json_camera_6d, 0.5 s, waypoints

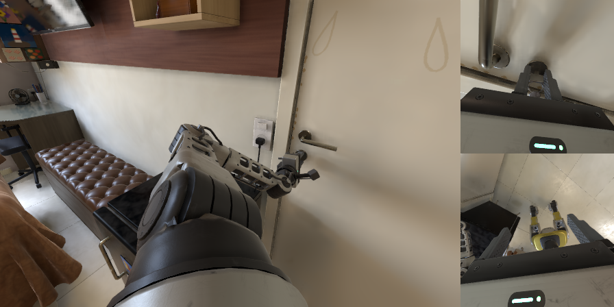R 293 44 1, 0 88 47, 17 47 -87, 110. L 264 18 727, 58 -39 72, 12 91 40, 26. Camera 1341, 0 -88 -47
{"right": {"position": [0.293, 0.044, 0.001], "rotation": [0.985, -0.080, 0.150, 0.170, 0.466, -0.868], "gripper": 0.110}, "left": {"position": [0.264, 0.018, 0.727], "rotation": [0.808, 0.145, -0.572, 0.116, 0.911, 0.395], "gripper": 0.026}}

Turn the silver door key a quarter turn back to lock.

{"right": {"position": [0.293, 0.044, 0.001], "rotation": [0.985, -0.080, 0.150, 0.170, 0.466, -0.868], "gripper": 0.110}, "left": {"position": [0.262, 0.014, 0.727], "rotation": [0.490, -0.542, -0.683, 0.653, 0.747, -0.125], "gripper": 0.000}}
